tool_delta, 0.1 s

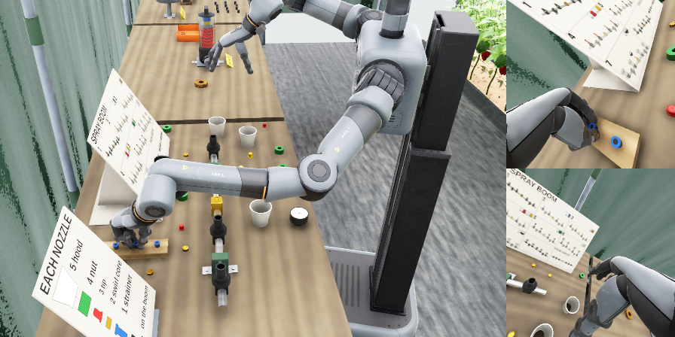R -55 596 1386, 0 100 0, -98 0 18, 96, tips 17 -13 122, 29 106 124, 6 107 125, -18 107 121. L -270 834 866, 1 100 -1, 86 -1 -50, 7, tips 17 -35 123, 25 -60 124, 6 -56 124, -13 -40 62. Base. Camera 1716, 1 57 82, 100 -2 0

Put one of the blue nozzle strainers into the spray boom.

R500500500 L500500497500500500493t500497499i500501500m500502499r500500500 B500500500
